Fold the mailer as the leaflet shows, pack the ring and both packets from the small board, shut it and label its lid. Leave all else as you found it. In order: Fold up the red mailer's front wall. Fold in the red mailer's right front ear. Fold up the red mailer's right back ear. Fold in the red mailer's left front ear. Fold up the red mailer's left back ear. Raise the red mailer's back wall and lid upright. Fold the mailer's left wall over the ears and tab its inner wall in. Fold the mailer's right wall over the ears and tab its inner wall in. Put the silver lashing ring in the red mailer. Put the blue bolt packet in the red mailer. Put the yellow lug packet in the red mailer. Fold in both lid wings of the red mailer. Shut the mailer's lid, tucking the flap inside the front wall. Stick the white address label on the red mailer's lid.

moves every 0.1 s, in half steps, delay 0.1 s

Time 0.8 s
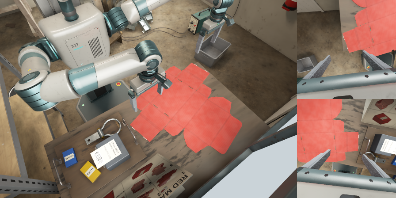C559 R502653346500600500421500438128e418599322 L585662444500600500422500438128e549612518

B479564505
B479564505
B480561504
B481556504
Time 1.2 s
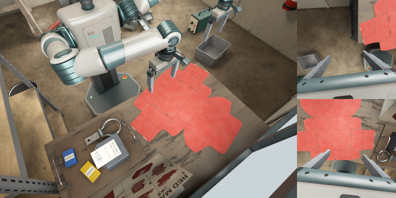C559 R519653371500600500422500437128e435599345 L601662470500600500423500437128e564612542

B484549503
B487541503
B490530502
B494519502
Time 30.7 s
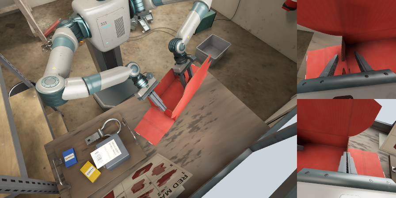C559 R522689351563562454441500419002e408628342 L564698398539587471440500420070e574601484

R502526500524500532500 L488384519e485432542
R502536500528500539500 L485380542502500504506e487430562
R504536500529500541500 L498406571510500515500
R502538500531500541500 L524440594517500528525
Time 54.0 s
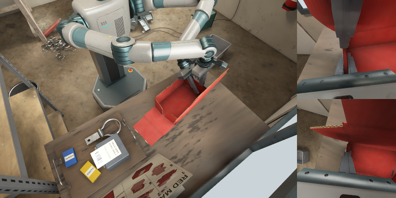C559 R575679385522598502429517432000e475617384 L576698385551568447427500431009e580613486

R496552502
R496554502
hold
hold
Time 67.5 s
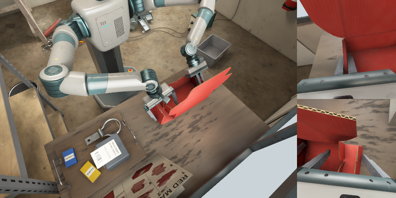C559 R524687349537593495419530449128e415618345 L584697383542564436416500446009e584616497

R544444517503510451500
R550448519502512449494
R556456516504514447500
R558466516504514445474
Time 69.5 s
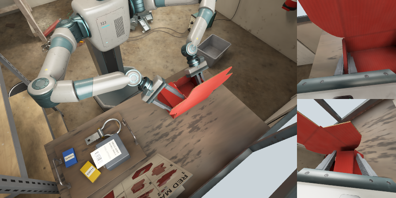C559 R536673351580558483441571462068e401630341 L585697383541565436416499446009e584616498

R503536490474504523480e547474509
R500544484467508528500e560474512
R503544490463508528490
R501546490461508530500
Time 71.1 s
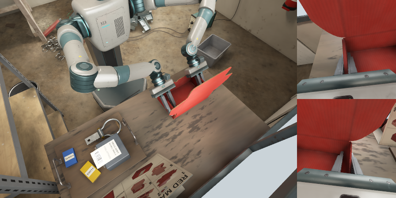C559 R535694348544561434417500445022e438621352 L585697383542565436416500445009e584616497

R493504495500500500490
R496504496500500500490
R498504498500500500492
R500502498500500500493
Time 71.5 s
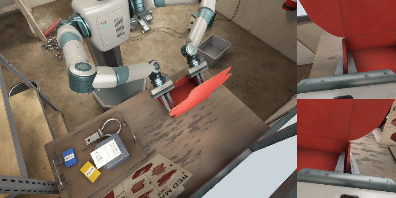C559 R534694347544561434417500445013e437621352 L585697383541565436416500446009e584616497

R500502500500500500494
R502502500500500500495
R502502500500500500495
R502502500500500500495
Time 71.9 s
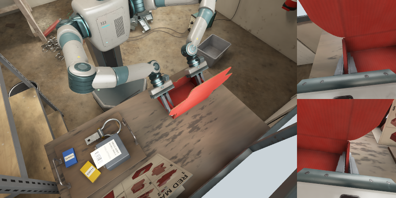C559 R534694347544561434416500445009e437621352 L585697383542565436416500446009e584616497

hold
hold
hold
hold
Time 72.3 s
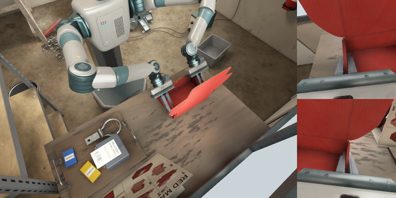C559 R534694347543561434416500445009e437621352 L585697383542565436416500446009e584616497

hold
R502504502500500500507
R502516502
R500528502
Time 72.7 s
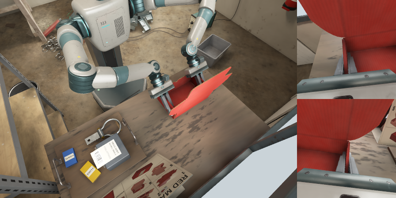C559 R534694347543561434416500445009e437621352 L585697383542565436416500446009e584616497

R500540502e510522501
R500548504e508524499
R500546502500498500500
R502538500
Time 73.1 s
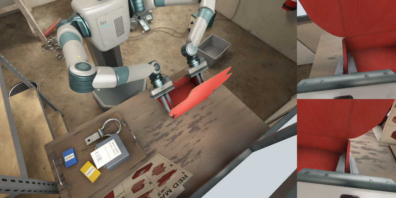C559 R533697347542564436416500445010e437622352 L585697383542565436416500446009e584616497

hold
hold
hold
hold
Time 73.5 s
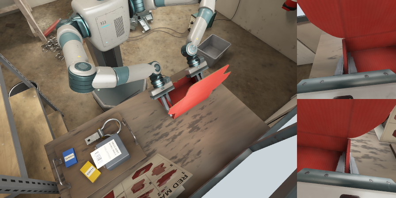C559 R533698348541566437416500445009e437622352 L585697383542565437416500445009e584616497

hold
R504496500489498493516 L500496498491504495517
R500464504 L496466502e504494522
R490416519 L490420517e501464542
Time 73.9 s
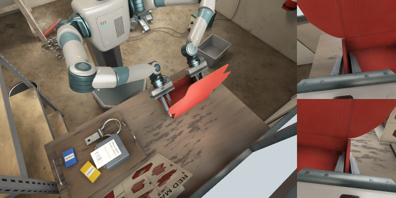C559 R533698348541566437416500445025e437622352 L584697383541566436416500446026e584616497

R474370537489502493500 L482376534489500495500e494436557
R444352555499510494500 L484358552491496507500e492426577
R418362557510522495500 L499370561492490521500e492432591
R390396544525540493500 L527402561490480541500e497458601
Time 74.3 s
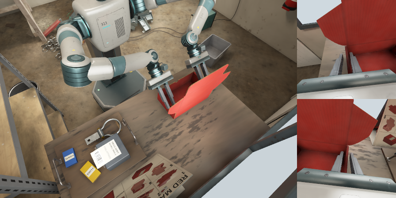C559 R529679354542563435415501447025e434611353 L583680388541563434416497446026e584607505

R368428529535554492513 L551432561488474558494e501484604
R355462496544564493500 L567448559487468568500
R349486464547568493523 L574456552486466572491
R348504438549570493500e377516461 L575460524486466572500
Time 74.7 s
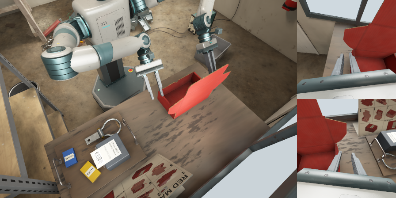C559 R509668357527573438404513473051e424602352 L591668398530570435430470435014e583602522

R349512426549572491514e367526462 L575466490486466572495
R350516420549572491500e364532469 L574472456486466572500
R352516420549572493514e362536475 L569480434486466572493
R352516420547570493500 L566484424486466572500
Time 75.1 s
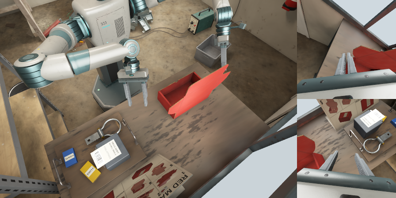C559 R485669345510587452403519516079e403605346 L604663397513574434461443428000e585606527

R355514421547570491514 L560486425485468568500
R353514422547570491500 L542488445487476550500
R353514422547570491500
R353514422547570493500
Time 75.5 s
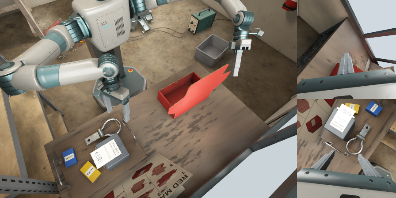C559 R462672332500597476419514557095e380612344 L613661386499571430496430429000e587613515

R361512427543564491500e399540513 L500496498
R400508447532548495500
hold
R481500492 L498500502500500500500
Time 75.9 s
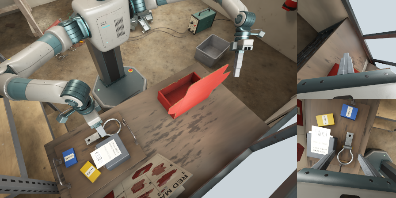C559 R442674321500600499442501582095e362619346 L613661385498571429498429430000e587614514

L500500504
hold
hold
hold
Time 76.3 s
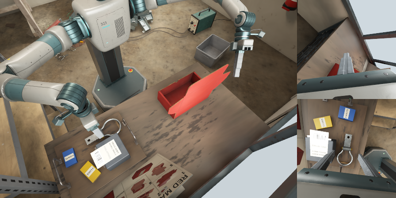C559 R441674321500600500444500583095e360619346 L613661385498571429498429429000e587614514

hold
R498498502 L500498502
R496498502
hold
L498496502
hold
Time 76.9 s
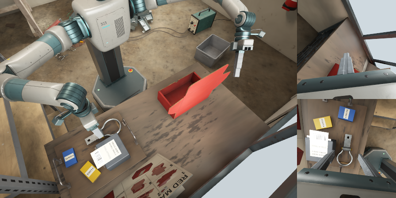C559 R440674321500600500444500583095e360619347 L614661385498571429498429429000e587614514

hold
R500536502500500500485
R500574502
R498608502
R498614502
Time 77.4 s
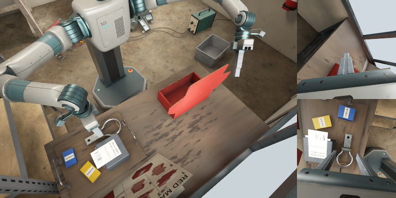C559 R441678321500600500444500583080e360621346 L614661385498571429498429429000e587614514

R498598502
R498574504e502526496
R500544502e502512498
R500524504
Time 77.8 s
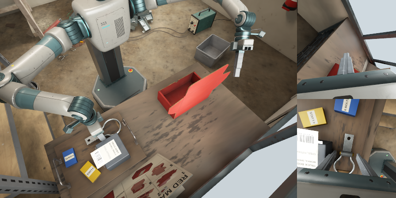C559 R441695321500600500444500583080e359628345 L613661385498571429498429429000e587614514

hold
hold
hold
R498498500500502500460
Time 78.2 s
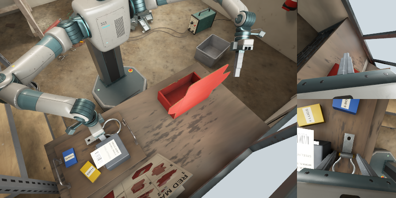C559 R441698321500600500444500583080e359628345 L614661385498571429498429429000e587614514

R498498500500502500460
R498498500500500500460
R498498502500500500490
R498496502500500500490
R498484502500500500490
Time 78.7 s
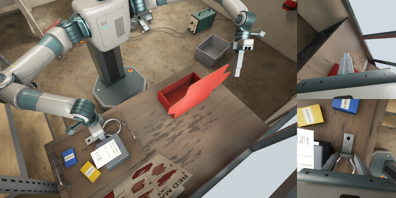C559 R441698321500600500445500583060e359628345 L614661385498571429498429429000e587614514

R498466502
R500426502
R500390502
R500360502
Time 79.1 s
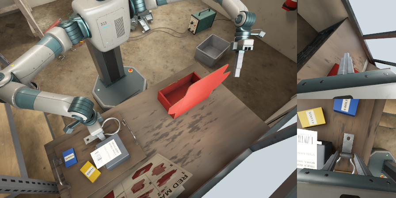C559 R440692321500600500445500583060e359627346 L613661385498571429498429429000e587614514

R500358502e515442506
R500394502e515456504
R500440504
hold
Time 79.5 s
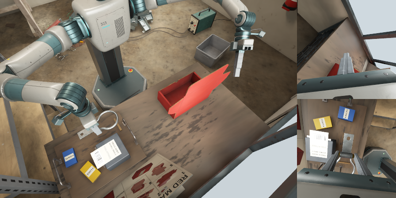C559 R441672321500600500445500583060e360619347 L614661385498571429498429429000e587614514

R498492502
hold
hold
hold
R547494527
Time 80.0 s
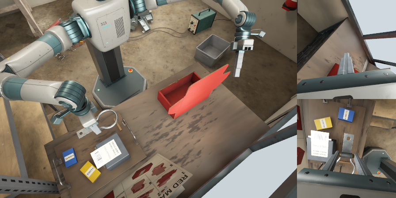C559 R440671321500600500445500583060e360618347 L613661385498571429498429429000e587614514

R594494550
R635494574e611472482
R648494580
R648494582500500498500
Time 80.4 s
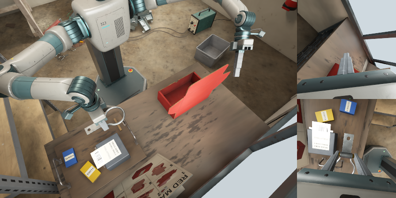C559 R452671326499600500445500583060e370616345 L613661385498571429498429429000e587614514

R646492583
R646492583
R648494582e646480510
R648494582e651478520
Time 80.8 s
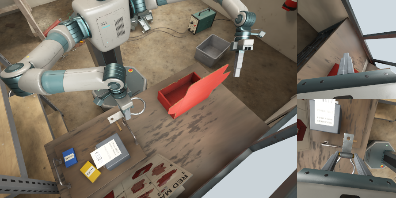C559 R475670339500600500445500583060e391612344 L614661385498571429498429429000e587614514

R648494582
R648494582 L498498502
R646494583
R646496581
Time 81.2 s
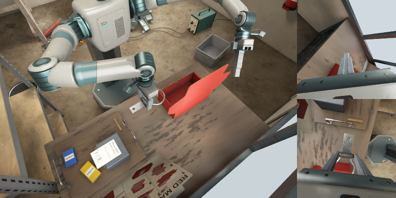C559 R500670352499600500445500583060e415609347 L614661385498571429498429429000e587614514

R646498581
R646498581
R645502579e650506584
R639520575500502498500e640518587
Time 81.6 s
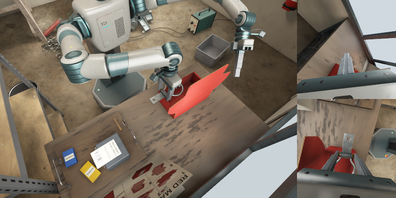C559 R524670365499600500445499583060e439608356 L614661385498571429498429429000e587614514

R626548567e628536582
R590590546e592560554
R553622522e557576524
R521628504
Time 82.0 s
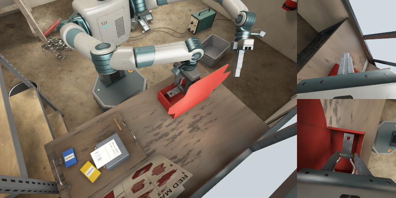C559 R545676376499600500445499584060e460612369 L614661385498570429498429430000e587614514

R506612495
R500580496
R498552498
R496528498
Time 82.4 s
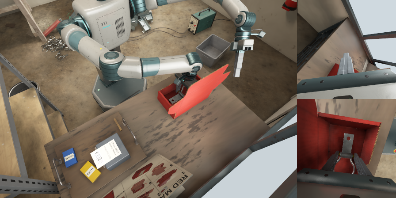C559 R548696377500600500445500584060e463623369 L614661385498571429498429429000e587614514

R496514500500500500518
R496506500
hold
hold
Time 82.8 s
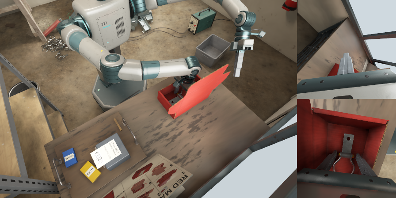C559 R548700376500600500445500584078e463625368 L614661385498570429498429430000e587614514

hold
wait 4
R496496498
hold
hold
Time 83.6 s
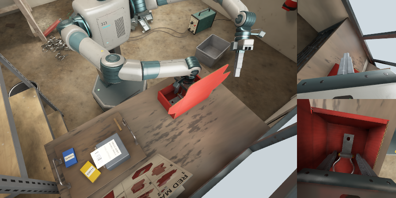C559 R548700376500600500445500584078e463626368 L614661385498571429498429430000e587614514

R496498500
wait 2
R494446503
R492392505
R486346504
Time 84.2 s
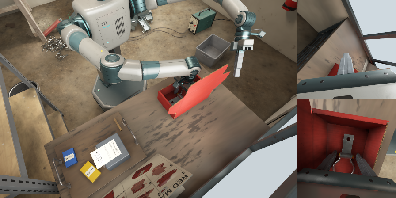C559 R548699376500600500445500584078e463625368 L614661385498571429498429430000e587614514

R474340499
R439370479
R402410454
R370452434e379468425
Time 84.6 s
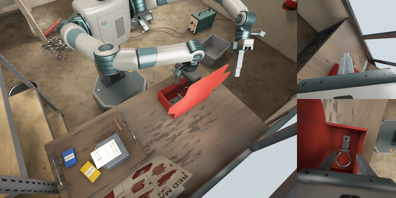C559 R545675376500600500445500584078e459612369 L614661385498570429498429430000e587614514

R355478423500502500500e364484418
R348492420e359492423
R348498420500502500504e358502431
R350500418500502502500e359508441
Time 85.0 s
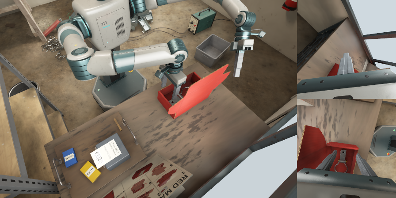C559 R523669365501600500446501584078e438607356 L614661385498571429498429429000e587614514

R350502414e360512449
R351504412502504502500e360518457
R353504410502504502504e363522465
R355504407e366522474
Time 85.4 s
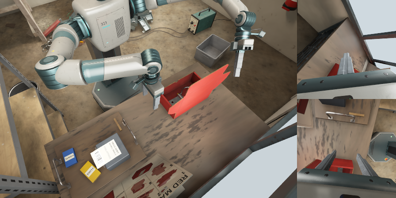C559 R500670351501600500447501585082e414608347 L614661385498570429498429430000e587614514

R355504407500502502500e369522482
R355502407e372520490
R355502409500502500505
R357502409500504500500
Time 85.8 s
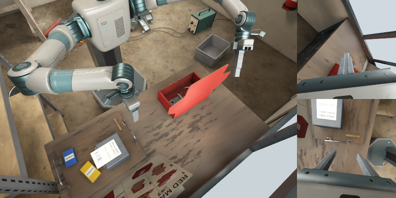C559 R477671336500600500448500586086e392612344 L614661385498571429498429430000e587614514

R357504409
R357504409
R357502409498502502500e407524512
R357502409498502502500e413522516
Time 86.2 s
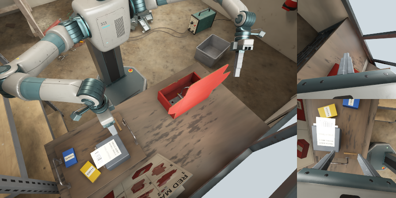C559 R454671321501600501450500586091e372616344 L614661385498571429498429430000e587614514

R357502409498502502503e420518519
R357504409e430520518
R357504409500504500500e437520517
R357502409e445518516
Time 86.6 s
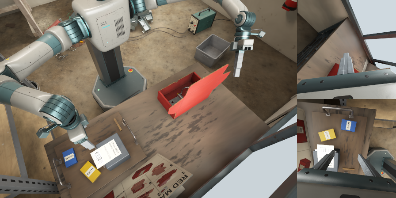C559 R431672307500600500450500587094e358620347 L614661385498571429498429429000e587614514

R364502414498504500500
R401500439
R444500466
R481498488498500502500
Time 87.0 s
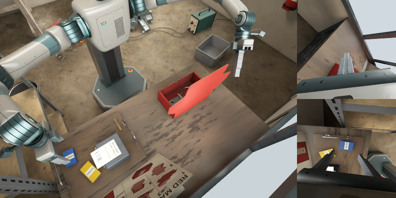C559 R410673293501600501452500588094e349623350 L613661385498571429498429429000e587614514

hold
hold
hold
hold
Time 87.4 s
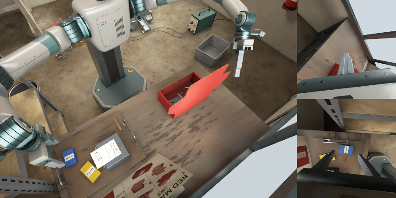C559 R407673291500600500452500588094e348623350 L614661385498571429498429429000e587614514

hold
R504496504
hold
hold
hold
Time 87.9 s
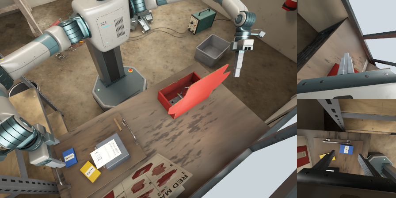C559 R408673291500600500452500588094e348623350 L614661385498571429498429429000e587614514

R500498504
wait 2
R503536506500500500496
R507576507
R505612508500500500497
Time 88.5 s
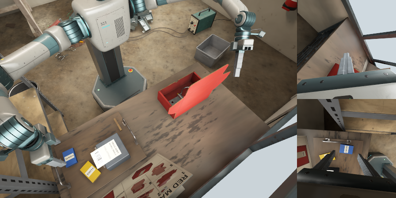C559 R408675291500600500452500588090e348623350 L614661385498571429498429429000e587614514

R503620506
R501602506
R500576504
R500546504
